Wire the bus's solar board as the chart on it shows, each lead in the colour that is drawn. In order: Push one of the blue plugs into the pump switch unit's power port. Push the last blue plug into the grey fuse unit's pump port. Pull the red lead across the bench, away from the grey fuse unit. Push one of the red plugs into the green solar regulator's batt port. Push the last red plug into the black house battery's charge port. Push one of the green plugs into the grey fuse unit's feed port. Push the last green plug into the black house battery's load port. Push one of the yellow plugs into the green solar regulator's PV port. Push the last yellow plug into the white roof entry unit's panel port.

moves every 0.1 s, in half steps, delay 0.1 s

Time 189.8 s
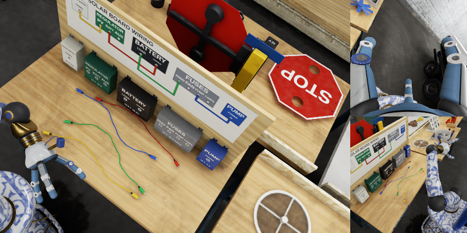C560 R468756319556534424427477436142t500418647i571541647m429541647e358766372

hold
Rt500506500i495497500m505497500
R502500498t500512500i490494500m510494500
Rt500511500i490494500m510494500
Rt500509499i491495499m509495499
Rt500506500i491495500m509495500
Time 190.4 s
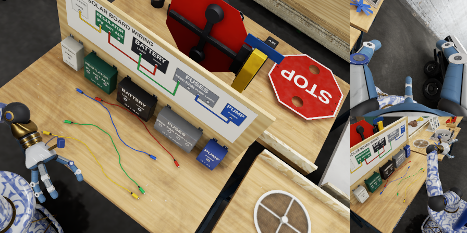C560 R468756319556534424427477436121t500431647i559534647m441534647e358766372

Rt500505500i490495500m510495500
Rt500506500i490494500m510494500
Rt500507500i490494500m510494500
Rt500508500i490494500m510494500
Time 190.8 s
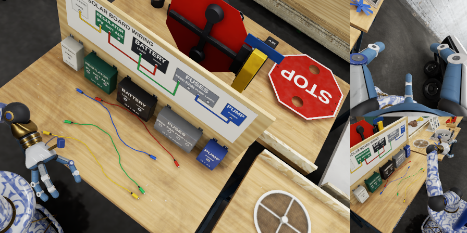C560 R468756319556534424427477436098t500438647i548528647m452528647e358766372

Rt500508500i490494500m510494500
Rt500508500i490494500m510494500
Rt500508500i490494500m510494500
Rt500509500i489494500m511494500
